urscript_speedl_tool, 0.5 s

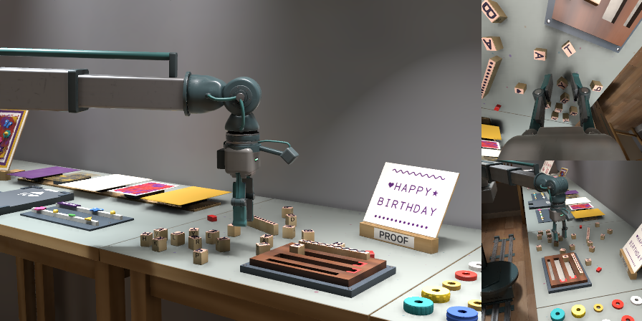R 4 309 1320, 1 100 0, -29 0 -96, 33. Base. Camera 381, 0 15 99, 100 0 0

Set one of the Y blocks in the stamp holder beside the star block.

speedl(in_tool([-0.188, -0.090, 0.008, -0.01, 0.00, -0.59]), a=5)
rq_move(168)
set_base([0.000, 0.000, 0.000])
